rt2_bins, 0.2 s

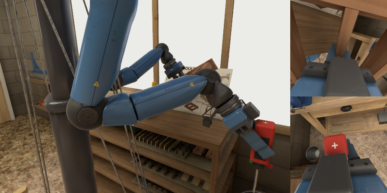R 364 -345 177, 46 -55 -70, -76 -65 1, 46. L 445 213 205, 43 -37 -82, 50 -66 56, 22. Base. Camera -52 -649 455, 29 91 -30, 95 -31 -3

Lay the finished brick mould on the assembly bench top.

0 128 128 128 128 128 128 156 129 121 92 147 150 126 255 128 128 128
